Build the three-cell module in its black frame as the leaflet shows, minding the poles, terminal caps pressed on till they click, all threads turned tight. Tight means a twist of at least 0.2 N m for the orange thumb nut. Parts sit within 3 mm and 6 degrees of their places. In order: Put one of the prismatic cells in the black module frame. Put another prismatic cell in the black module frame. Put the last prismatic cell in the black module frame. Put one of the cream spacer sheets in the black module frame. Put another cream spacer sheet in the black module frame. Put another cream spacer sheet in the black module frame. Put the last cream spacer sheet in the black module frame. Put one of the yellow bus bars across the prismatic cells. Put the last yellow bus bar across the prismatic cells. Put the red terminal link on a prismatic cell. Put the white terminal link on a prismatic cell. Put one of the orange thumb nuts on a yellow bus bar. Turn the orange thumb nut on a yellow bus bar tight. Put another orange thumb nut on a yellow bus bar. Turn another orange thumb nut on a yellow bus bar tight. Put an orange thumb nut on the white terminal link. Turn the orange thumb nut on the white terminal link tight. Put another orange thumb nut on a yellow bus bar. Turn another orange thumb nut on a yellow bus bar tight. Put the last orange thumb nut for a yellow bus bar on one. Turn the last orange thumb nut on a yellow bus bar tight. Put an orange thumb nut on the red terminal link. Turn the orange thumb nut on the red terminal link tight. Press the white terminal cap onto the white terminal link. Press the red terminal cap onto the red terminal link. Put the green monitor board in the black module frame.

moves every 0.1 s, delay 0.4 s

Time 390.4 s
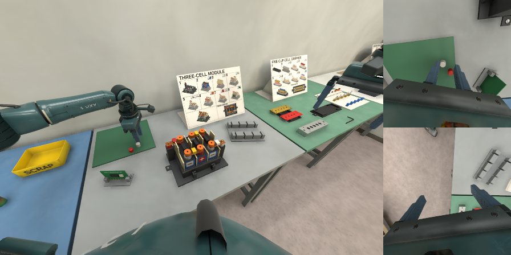C541 R609553324500600500438501579110e629520255 L439608356500600500514500401034e393544298

hold
L501508500
L501516500
L501519500
L500516500
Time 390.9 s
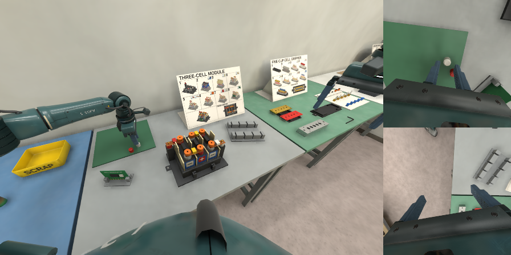C541 R609553324500600500438501579110e629520255 L435614357500600500529500404034e392546297

L500510500
L500504500500500500466
L500500500
hold
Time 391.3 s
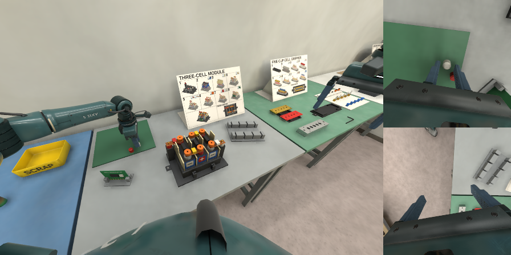C541 R609553324500600500438501579110e629520255 L435619357500600500529500404034e393548297

hold
L501497500
L505484499e500490502
L511470498
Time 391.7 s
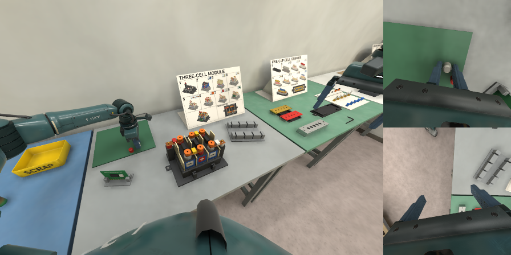C541 R609553324500600500438501579110e629520255 L435622357500600500529500404022e393549297

L525463496500499500500
L540464493500498500500
L548464492500498500500
L549465492
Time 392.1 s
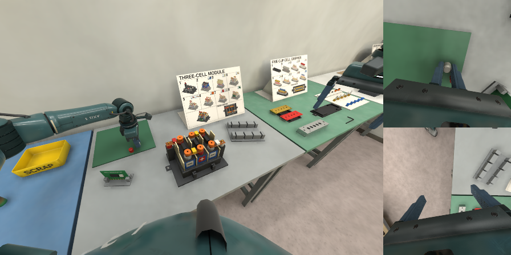C541 R609553324500600500438501579110e629520255 L436619357500600500529500404019e393548297

L549465492499499500500
L550466492500498499500
L551472491500498499500
L554477490500498500500
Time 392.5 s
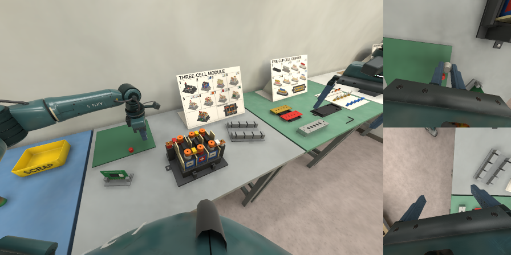C541 R609552324500600500438501579110e629520255 L451604355500600500531500405019e397542301

L556487490500498500500e540491518
L560495490499498500500e544492516
L559499490500498499500e546496514
L560500490500498499500
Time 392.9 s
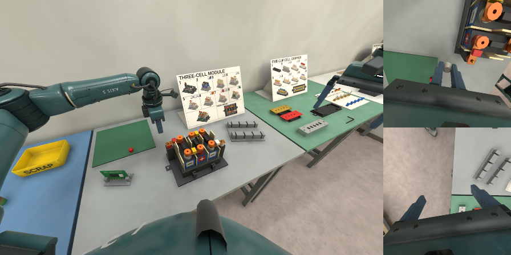C541 R609552324501600500438501579110e629520255 L472590351500600500533500406019e408537309

L560500490500498499500
L560501489500498500500
L559500489500498500500
L555502490500498500500
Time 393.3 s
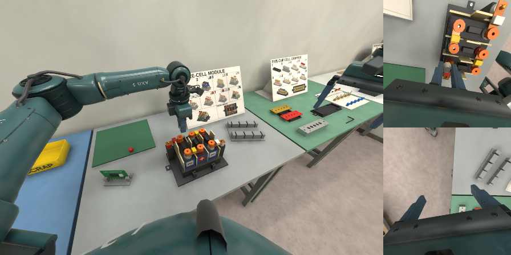C541 R609552324500600499438501579110e629520255 L496586347500600500536500407019e427533316

L540510493
L525517496501499499500
L511513499
L503505500
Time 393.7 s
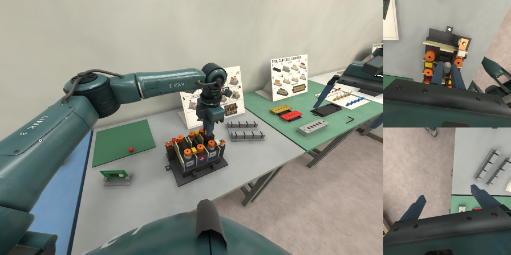C541 R609552324500600500438501579110e629520255 L521586342499600500539500408019e449534318

L500501500500500500500
hold
Re499504501
L500504502
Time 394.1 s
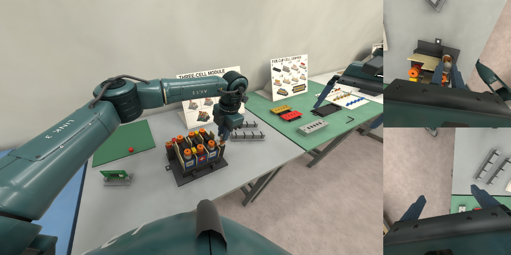C541 R609552324500600500438501579110e629520255 L533591340500600500540500408019e461536316

L500508503500500501500
L500510502
L500511501
L500511500
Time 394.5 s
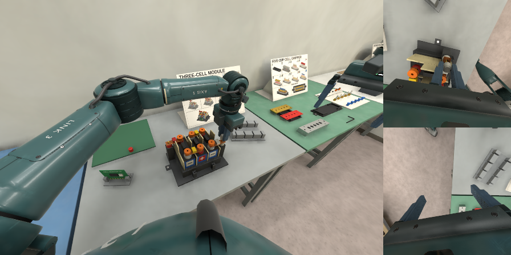C541 R609551324500600500438501579110e629519255 L533590340500600500540500409019e461535316

L500510500
L499508500
L499508500
hold
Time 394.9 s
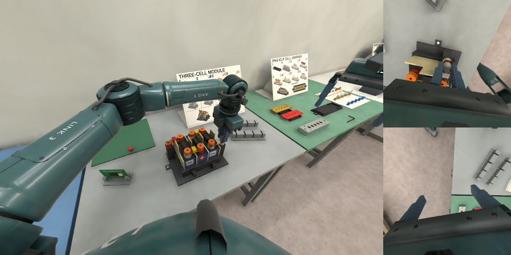C541 R609551324500600500438501579110e629519256 L533594341499600500540501409019e462537316

hold
L499503500
L499499500
L499498500
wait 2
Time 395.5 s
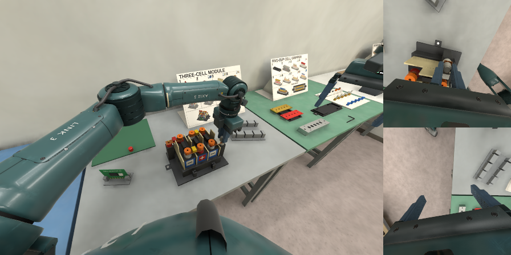C541 R609551324500600500438501579110e629519256 L534594341500600501540501408019e462538316

hold
L499498500500500500510
L499498500500500500509
hold
hold
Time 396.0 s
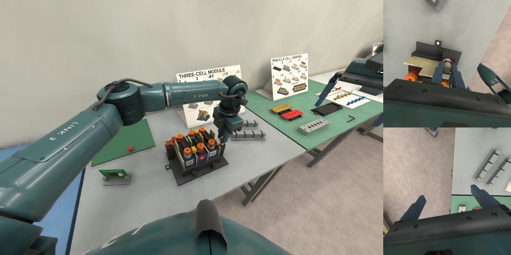C541 R609551324500600500438501579110e629519256 L533594340499600500540501408019e462538316

L500498500
L495486500
L487474501500500500506
L468479503500501500500
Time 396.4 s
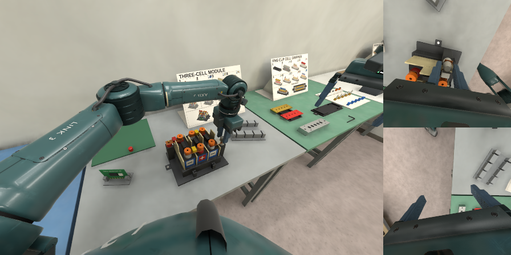C541 R609551324500600500438501579110e629519256 L533594341500600500540501408028e462538316

L450490504500502500500
L440498505500502500500
L438500504500502500500
L439501504500502500500
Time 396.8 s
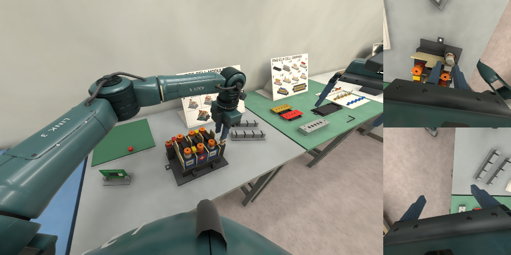C541 R609551324500600500438501579110e629519256 L530587341500600501540501408033e459535317

L440501504499502500500
L438501504499502500500
L440502504499502500500
L440506504500502501500
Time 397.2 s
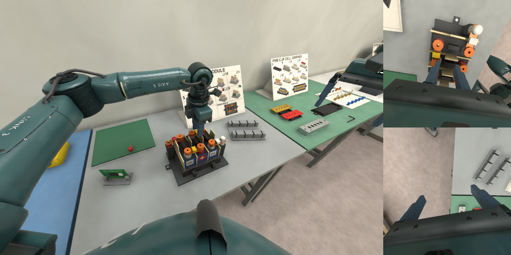C541 R609551324500600500438501579110e629519256 L505586343500600501537501407034e437533317

L441511504500502501500
L443518504500502501500
L444523505500502500500
L446527504500502500500e468508475
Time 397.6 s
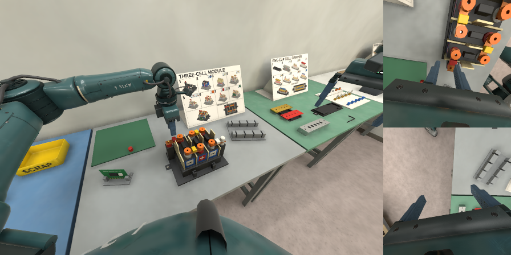C541 R609551324500600500438501579110e629519256 L479586345501600500535500406034e414535312

L446528504500502501500
L447528504
L449528504500501500500
L462527503500501500500
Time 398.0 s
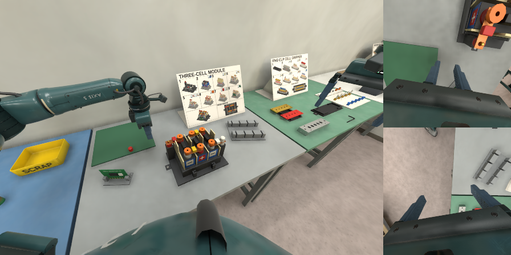C541 R609551324500600500438501579110e629519256 L455594347501600500532500405034e397538301

L475525502500501501500
L489516501
L496506500
hold
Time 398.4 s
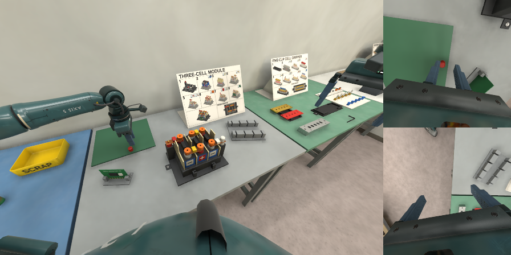C541 R609551324500600500438501579110e629519256 L434606348501600500530500405034e387542291

hold
L500509500
L500518500
L500521499
L500516500
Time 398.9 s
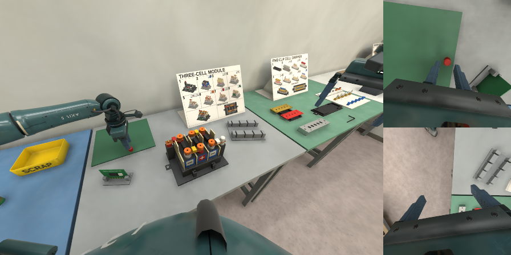C541 R609551324500600500438501579110e629519256 L429612349500600500529500404034e385544289

L500510500
L500503500500500500466
hold
hold
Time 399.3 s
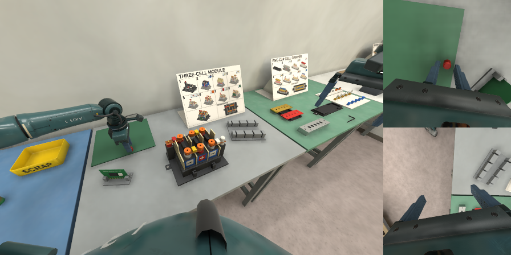C541 R609551324500600500438501579110e629519256 L429617349500600500529500404034e385546290

hold
L501498500
L508486499
L517472497500499499500
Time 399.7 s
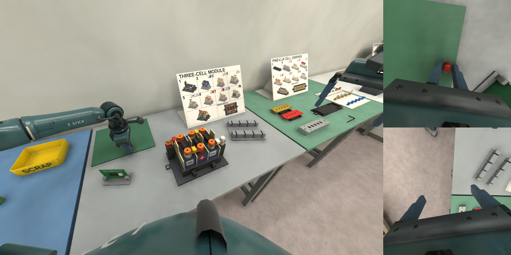C541 R609551324500600500438501579110e629519256 L429620349500600500529500404022e386547290

L530464494500498499500e506486509
L541464492500497500500
L546465491500497500500
L547465491500497500500
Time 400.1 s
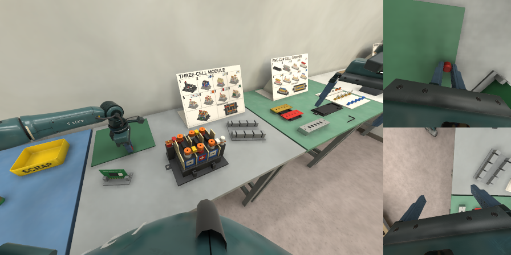C541 R609551324500600500438501579110e629519256 L431618348500600500529500404019e386546290

L548465490499496500500
L548466491499496500500
L550471491500497499500
L549479490500497499500
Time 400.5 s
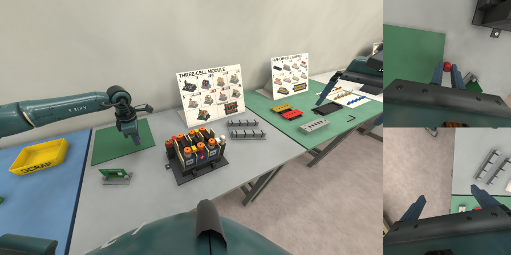C541 R609550324500600500438501579110e629519256 L446602345500600500533500405019e390540295

L540493492500497500500
L527506494
L513509498
L504504499500499499500
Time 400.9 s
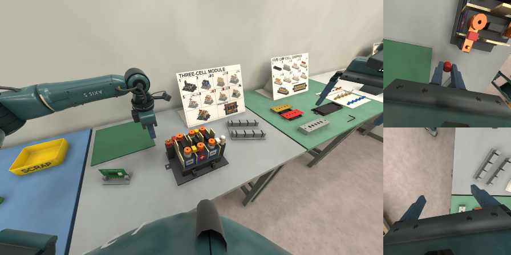C541 R609550324500600500438501579110e629519256 L466588341500600500538500407019e400535304

hold
hold
L500505499
L500510498
